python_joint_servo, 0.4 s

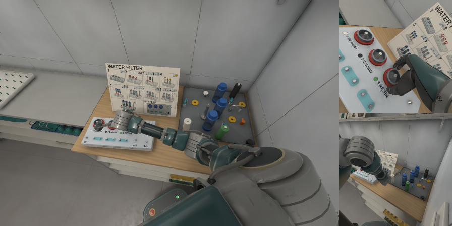R joints 27 11 -47 91 -2 -79 53, 555 13 72, 0 0 -100, 99 -10 0, 61, tips 15 8 124, 24 83 126, 7 84 125, -11 43 56, -22 42 51. Torso joints 816. Base. Head -27 56. Camera 117 -34 725, 50 -25 -83, -45 -89 0
arm.servo_j([0.470, 0.196, -0.822, 1.589, -0.042, -1.371, 0.931])
arm.gripper.move(0.061)
arm.move_thumb(0.015, 0.008, 0.124)
arm.move_index(0.024, 0.083, 0.126)
arm.move_middle(0.007, 0.084, 0.125)
arm.move_ring(-0.011, 0.043, 0.056)
arm.move_little(-0.022, 0.042, 0.051)
torso.move(0.816)
base.move(0.000, 0.000, 0.000)
head.move(-0.469, 0.973)

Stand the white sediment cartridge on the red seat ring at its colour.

arm.servo_j([0.405, 0.318, -0.734, 1.788, -0.018, -1.492, 0.940])
arm.gripper.move(0.073)
arm.move_thumb(0.015, 0.002, 0.124)
arm.move_index(0.024, 0.090, 0.126)
arm.move_middle(0.007, 0.090, 0.125)
arm.move_ring(-0.010, 0.041, 0.061)
arm.move_little(-0.022, 0.041, 0.055)
head.move(-0.468, 0.972)
